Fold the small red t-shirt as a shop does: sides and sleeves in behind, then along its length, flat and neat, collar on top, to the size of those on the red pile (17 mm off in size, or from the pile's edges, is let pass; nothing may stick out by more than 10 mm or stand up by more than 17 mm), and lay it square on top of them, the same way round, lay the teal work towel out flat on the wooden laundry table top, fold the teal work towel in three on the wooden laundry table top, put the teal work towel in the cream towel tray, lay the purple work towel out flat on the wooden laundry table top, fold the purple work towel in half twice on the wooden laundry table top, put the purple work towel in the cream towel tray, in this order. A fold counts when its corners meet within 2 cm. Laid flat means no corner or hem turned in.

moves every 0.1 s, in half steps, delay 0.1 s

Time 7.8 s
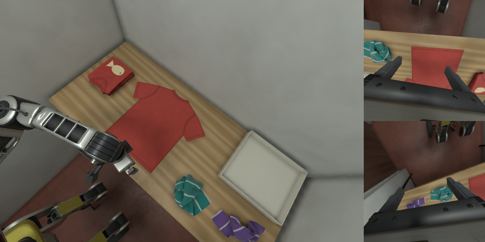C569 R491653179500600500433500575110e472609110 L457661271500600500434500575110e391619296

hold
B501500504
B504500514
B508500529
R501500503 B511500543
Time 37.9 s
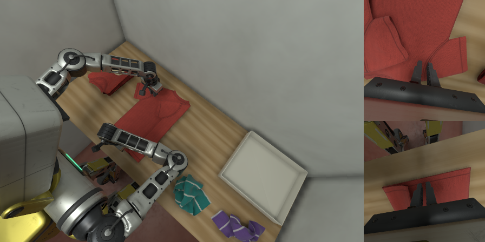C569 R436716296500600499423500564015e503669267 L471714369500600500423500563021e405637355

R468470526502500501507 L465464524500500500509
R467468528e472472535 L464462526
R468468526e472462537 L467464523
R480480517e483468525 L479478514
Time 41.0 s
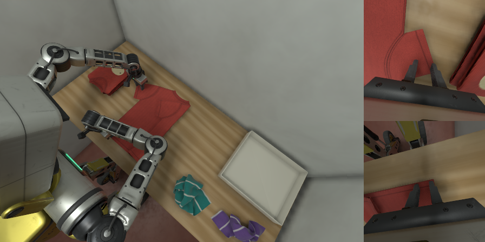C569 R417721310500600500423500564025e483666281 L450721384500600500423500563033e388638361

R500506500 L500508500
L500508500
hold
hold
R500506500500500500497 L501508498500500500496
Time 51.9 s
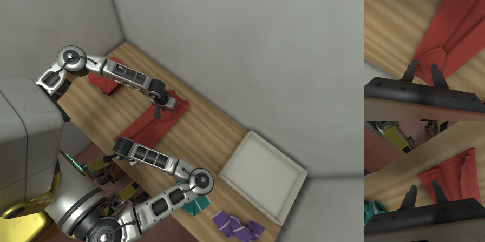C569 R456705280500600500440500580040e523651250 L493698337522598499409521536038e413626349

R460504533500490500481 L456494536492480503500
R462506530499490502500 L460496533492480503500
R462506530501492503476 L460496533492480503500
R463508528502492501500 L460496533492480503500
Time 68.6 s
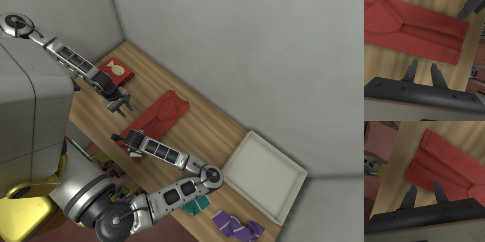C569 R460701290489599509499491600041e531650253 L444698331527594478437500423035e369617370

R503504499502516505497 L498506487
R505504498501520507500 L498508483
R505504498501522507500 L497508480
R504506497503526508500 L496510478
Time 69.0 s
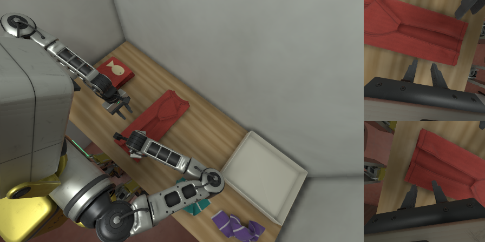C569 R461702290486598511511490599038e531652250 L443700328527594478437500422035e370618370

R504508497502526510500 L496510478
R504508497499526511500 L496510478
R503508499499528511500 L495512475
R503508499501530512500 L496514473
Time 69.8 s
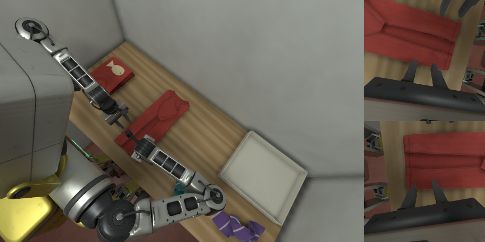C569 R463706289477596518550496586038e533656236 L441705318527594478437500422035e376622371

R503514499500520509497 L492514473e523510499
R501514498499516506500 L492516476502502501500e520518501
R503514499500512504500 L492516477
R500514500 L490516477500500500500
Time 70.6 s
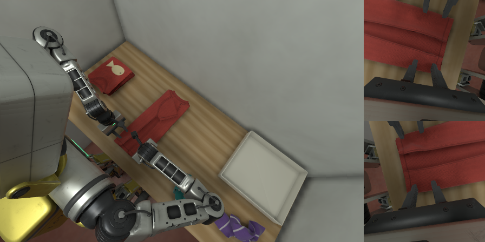C569 R463712288474594521563500577035e532660230 L437711308527594479436500423035e382630371

R481516485 L491514482
R482514486 L492514485
R484512487 L493514487
R488512489 L494512490
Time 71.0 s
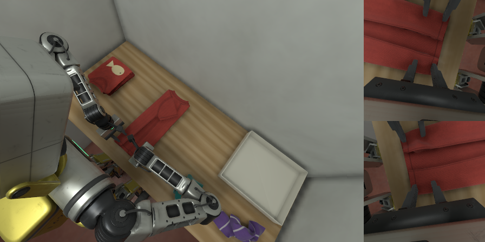C569 R458715285474594522563500577035e530663229 L435715304527594479436500423035e383636371

R493512492 L493510492
R494510495 L494508495e490522497
R496508495 L496508495e485524499
R496506495 L497506496
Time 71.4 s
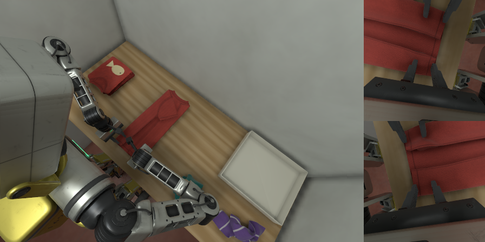C569 R457718283474594522563500577035e529665229 L434717302527594479436500423035e383640370

R497504496 L499506497
R499504497 L499506497
R498504499 L499504497
L498502499
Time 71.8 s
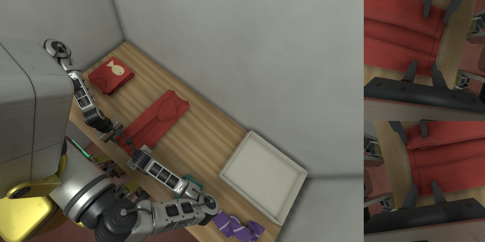C569 R456718283473594522563500577035e529666228 L434719301527594479436500423035e382642370

R500502500
hold
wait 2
R500504500 L502504501
R502508501 L503510504
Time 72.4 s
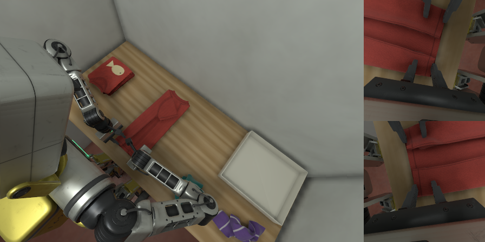C569 R456719283473594522563500577035e529666228 L433719301527594478436500423035e382643370

R502510501 L504510502
L502508501
L502508501
R500504500 L499508502
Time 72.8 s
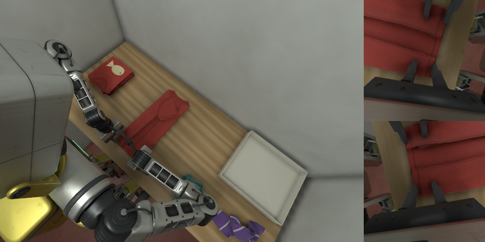C569 R456720283473594522563500577035e529667228 L434720301527594478436500423035e382643370

hold
hold
hold
R502504501500500500496 L502506501500500500496
L503506504
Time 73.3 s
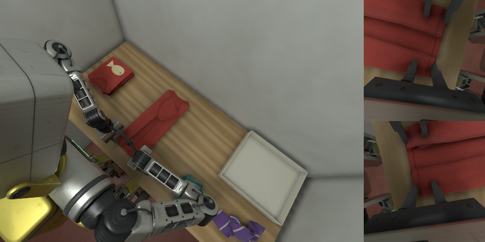C569 R456720283473594522563500577034e528667228 L434720301527594478436500423034e382643370

R503504504500500500494 L503506506502500501494
R506504505 L505506507
R505504507500500500495 L505506507500500500495
R505504507 L505508507
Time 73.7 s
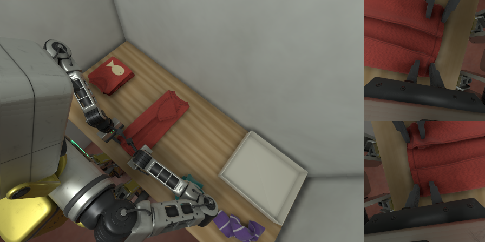C569 R457720283473594522563500577026e529666228 L434720302526594478436500423026e382643370

R505504507498502499494 L505508507502498501494
R506504505 L506506510
R506506505501500498495 L506508510502500501495
R506506505 L504508509
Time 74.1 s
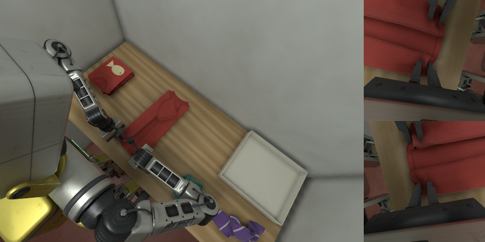C569 R457720284473594522564500577011e529666228 L435720303526594478436500423011e382643370

R506506505500500500497 L504506509501500498496
R507506508 L504506509
R508506506 L504508509
hold
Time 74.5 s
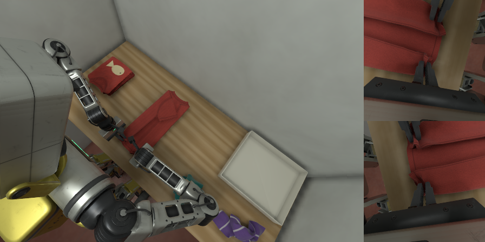C569 R458720285473594522563500577007e529666228 L436720304527594478436500423007e382642370

hold
R504504502
hold
hold
R502506501
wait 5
R502504501
hold
hold
R502506501
hold
hold
hold
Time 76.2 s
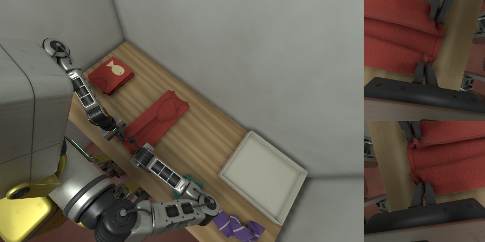C569 R458720285473594522563500577007e529666228 L436720304527594478436500423007e381642370

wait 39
R504504502 L501504503
R504502502 L503502504
R503498504 L502500505
R504494505 L503496506
R505490507 L505490507
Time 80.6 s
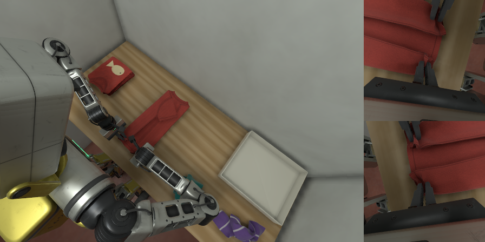C569 R459720286473594522564500577007e529665228 L436720305527594478436500423006e382641370

R509484509 L509484509
R512478515 L512478515
R515476519 L515476519
R510484515 L511484513500500500495
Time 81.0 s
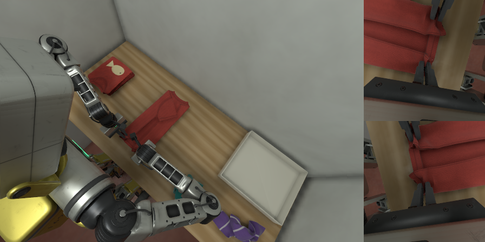C569 R461716288473594522564500577007e530663229 L439716307527594478436500423006e381638371

hold
hold
hold
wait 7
R504492505 L503492506
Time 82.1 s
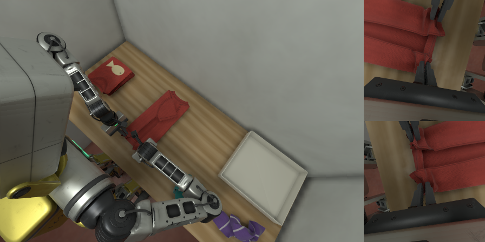C569 R462714290473594522564500577007e531662230 L440715308527594478436500423004e381636371

R511484510 L508484511
R513480514 L512480515
R514478516 L516478517501500503500
R517474520 L517472520
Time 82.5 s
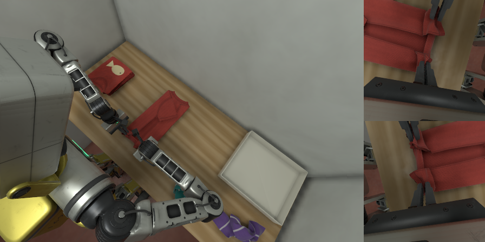C569 R464712291473594522564500577007e532660231 L441712310527594478436500423004e381633371

R519472524 L518470521e501468503
R521470525e505486507 L519468524e498466499
R521468525e509478514 L521466525e500468500
R523466526e510474516 L523464526e494470499
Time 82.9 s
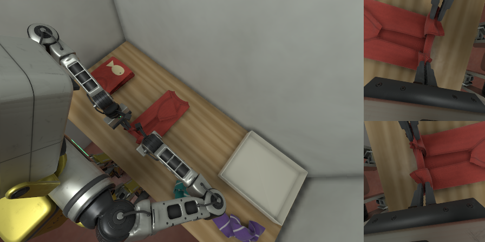C569 R468705296473594522563500577007e533657233 L445706315526594478436500423004e381626371

R524462528 L524462528e494470499
R525462529 L524462528
R525462529 L525462529
R525462529 L524462531
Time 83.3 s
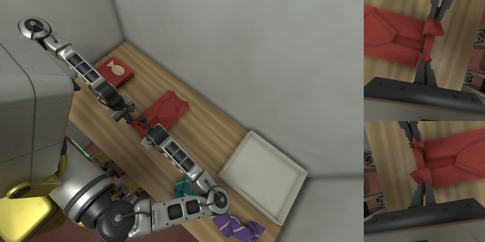C569 R473697302473594522564500577007e535651236 L450697321526594478436500423004e380620371

R524460531 L524460531
R524462531 L525462529
R525464529 L527464530
R525466529 L525468529
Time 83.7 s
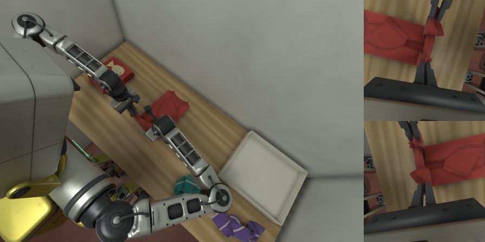C569 R478689309473594522563500577007e536647240 L455689327526594478436500423003e380616371

R524470528 L524470528
R524474528 L524474528
R525478526 L523478526
R521482525 L521482525
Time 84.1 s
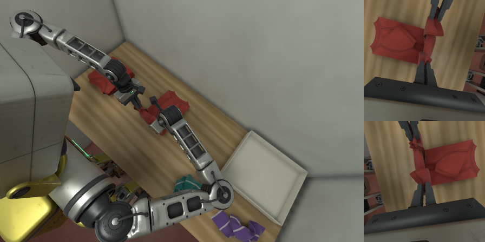C569 R483683314473594522563500577007e536644243 L460683333526594478436500423003e381614370

R520484522 L520484522
R518486518 L517486520500498500500
R514490516 L514490516
R508494511 L509494509
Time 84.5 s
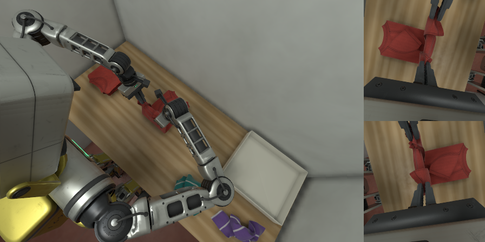C569 R488679320473594522563500577007e535642245 L465679339526594478437500423003e383614370

R503498504 Le501490498
hold
hold
hold
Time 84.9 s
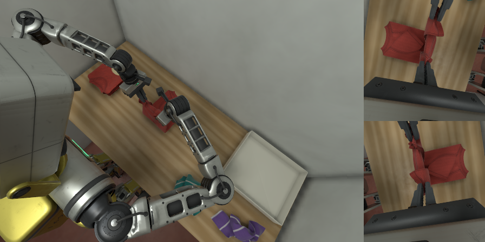C569 R489678321473594522563500577007e535641246 L466678340526594479437500423003e383612370

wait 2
L501500503
R506504505 L507504508
R513508514 L513508514
R517512520 L518512518
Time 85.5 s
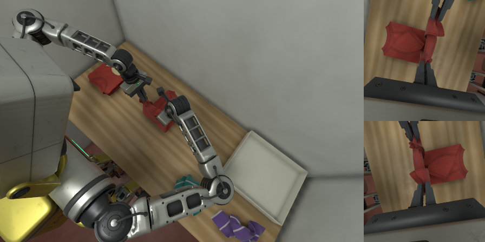C569 R490678322473594522564500577007e535642246 L467678341526594478437500423003e384613370

R517514523 L518512521
R521516525 L519516524
R523518526 L523518526
R525522526 L525522526
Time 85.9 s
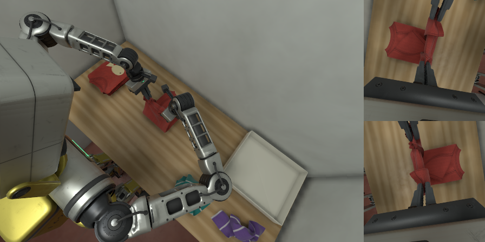C569 R494681327473594522563500577007e534643249 L471682346526594478437500423003e387615370

R525524526 L526524527
R525526529 L525528529
R525530529 L525530529
R525536529 L525534529
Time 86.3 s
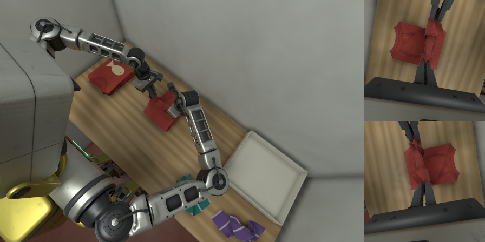C569 R499687333473594522563500577007e533644252 L477687352526594478437499423003e392619370

R525538526 L526536527
R525538526 L524540528
R525538526 L522540527
R523540526 L521540525
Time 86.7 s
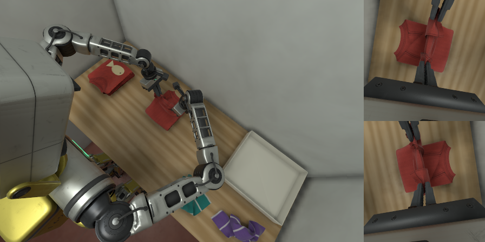C569 R505695339473594522563500577007e530647256 L482695358526594478437499423003e398625369

R521540525 L522540523
R520540522 L520540522
R518538518 L518538521
R514536516 L515536519
